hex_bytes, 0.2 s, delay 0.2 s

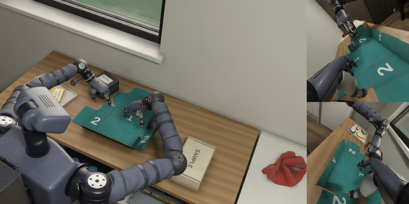R 11 1254 1145, 2 100 -1, -78 2 62, 78, tips 15 3 125, 24 100 126, 6 92 125, -10 40 66, -21 39 59. L -162 1311 1315, 13 99 -5, -91 14 40, 50, tips 15 -3 124, 15 -92 125, 6 -44 74, -10 -40 66, -22 -39 60. Base. Camera 2160, 6 70 71, 100 -8 0

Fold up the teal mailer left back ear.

8318AD9EB7FE7F184C3618008008007FE7EA7F98008008008008008008008008007CB81E866800800800AD980876D80F8078958058007FA7E68078007EC8047FE7E7800800800
